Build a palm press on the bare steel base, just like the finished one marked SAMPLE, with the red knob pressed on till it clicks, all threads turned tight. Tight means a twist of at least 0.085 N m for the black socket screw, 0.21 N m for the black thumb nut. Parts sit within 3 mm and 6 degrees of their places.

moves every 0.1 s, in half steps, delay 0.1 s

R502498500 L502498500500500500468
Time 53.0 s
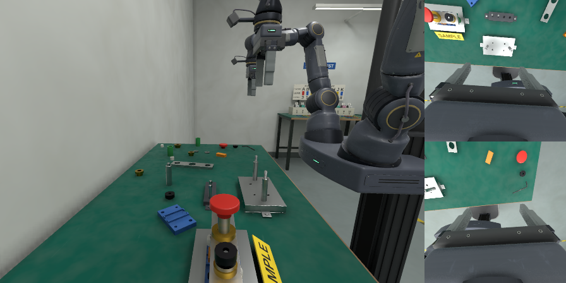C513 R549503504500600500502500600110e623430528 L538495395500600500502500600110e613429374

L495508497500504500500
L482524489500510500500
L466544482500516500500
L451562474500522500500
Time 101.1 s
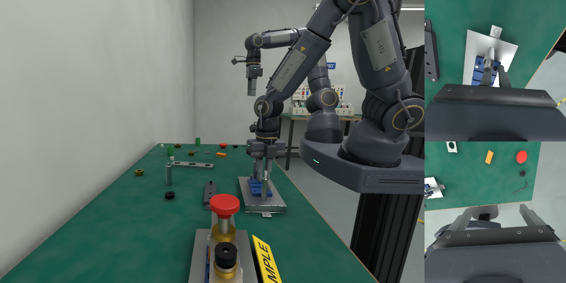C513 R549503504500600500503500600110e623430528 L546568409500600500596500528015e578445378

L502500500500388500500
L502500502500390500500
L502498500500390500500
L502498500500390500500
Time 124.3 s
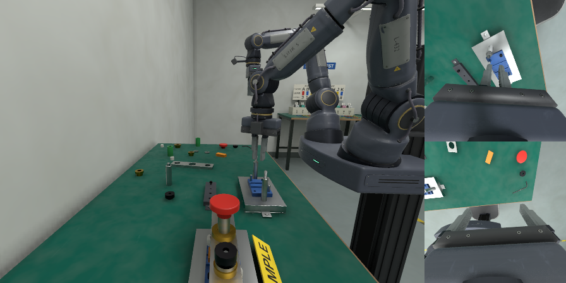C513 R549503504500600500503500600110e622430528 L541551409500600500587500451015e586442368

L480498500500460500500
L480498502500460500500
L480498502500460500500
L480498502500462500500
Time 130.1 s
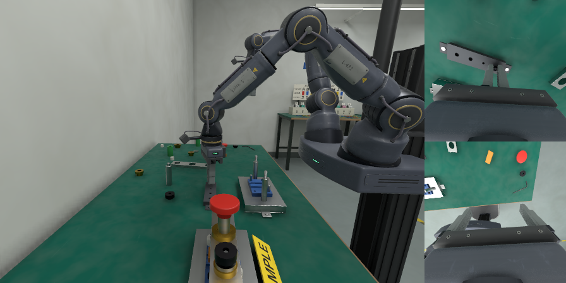C513 R549503504500600500503500600110e623429528 L503573411500600500475500597009e559462393

L504458499500498500500
L515450491500486500500
L526456485500474500500
L531470480500468500500
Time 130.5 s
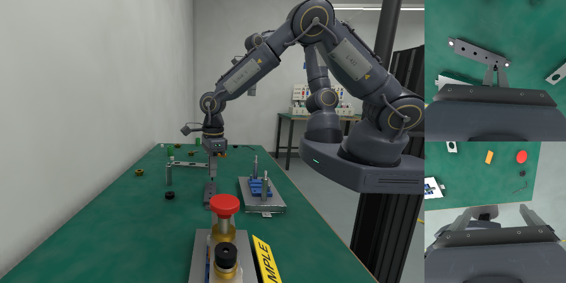C513 R549503504500600500502500600110e623429528 L506564410500600500466500594009e564455392

L533484480500466500500
L535490478500464500500
L535490480500464498500
L535492480500464498500
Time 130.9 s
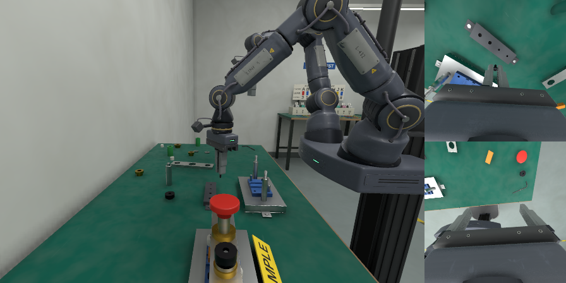C513 R549503504500600500503500600110e623430528 L513561405500600500443500582009e569450391

L535492480500464500500
L535492480500464500500
L535490480500464500500
L535490480500464500500
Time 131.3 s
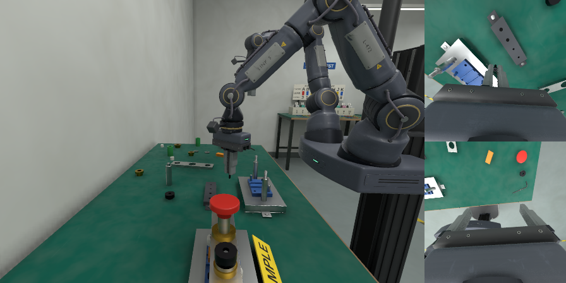C513 R549503504500600500503500600110e623430528 L519560401500600500425500566009e573446391

L535492480500464500500e523484492
L535492478500464500500e521484492
L535492478500464500500e522484496
L535490480500464500500e522484498
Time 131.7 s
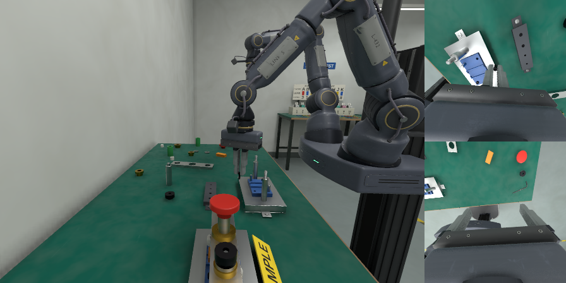C513 R549503504500600500502500600110e623430528 L526558397500600500410500544009e578442390

L535492480500464498500e522486498
L535498480500464498500e516488499
L533508480498466500500
L524522486498476500500
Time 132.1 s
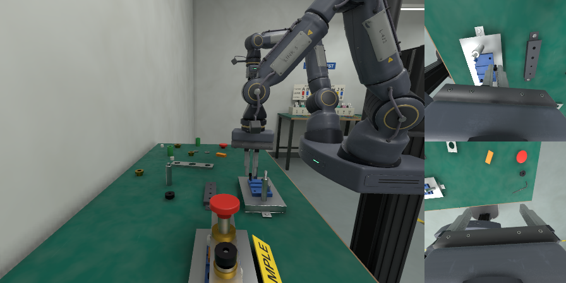C513 R549503504500600500502500600110e623430528 L533558392500600500402500518009e583439389

L515530493500488500500
L508522497500494500500
hold
hold
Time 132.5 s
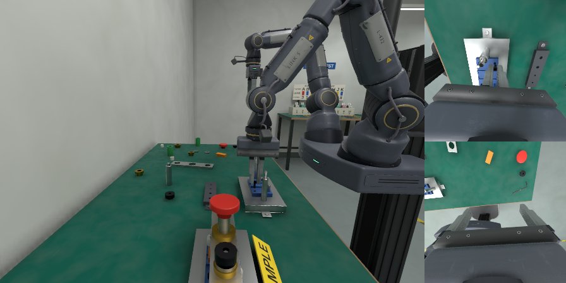C513 R549503504500600500503500600110e623430528 L536563391500600500400500509009e581440390

hold
L502502500
L502506498
L504508497
L504510499
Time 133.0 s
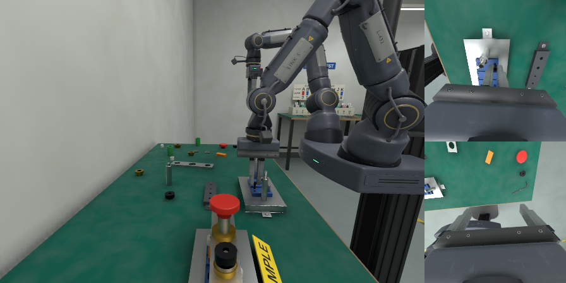C513 R549503504500600500503500600110e623430528 L536564391500600500400500509009e581440390

L502510500
L502510500
L500508500
L502510502
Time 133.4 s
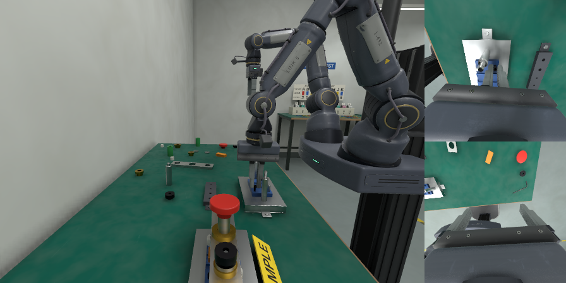C513 R549503504500600500502500600110e623430528 L536566391500600500400500509009e579442390

L502510502
L502510500
L502506500
L502498500
